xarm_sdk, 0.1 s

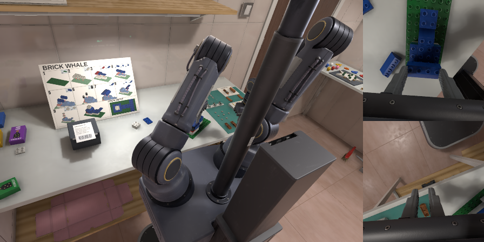R 231 -330 921, 0 0 -100, 32 95 0, 17. L 386 -142 896, 0 0 -100, -90 -44 0, 56. Base. Camera -280 375 1551, 64 -44 -63, -47 -87 13
right.set_servo_cartesian([230.7, -329.8, 921.4, 180.0, -0.1, 161.1])
right.set_gripper_position(133)
left.set_servo_cartesian([385.6, -141.7, 895.7, 179.8, 0.1, -63.8])
left.set_gripper_position(434)
base.move(0.0, 0.0, 0.0)

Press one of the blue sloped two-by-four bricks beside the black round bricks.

right.set_servo_cartesian([230.5, -329.9, 921.3, 180.1, -0.1, 161.1])
left.set_servo_cartesian([384.7, -141.8, 895.2, 179.8, 0.0, -63.9])
left.set_gripper_position(336)
base.move(0.1, -0.3, 0.0)
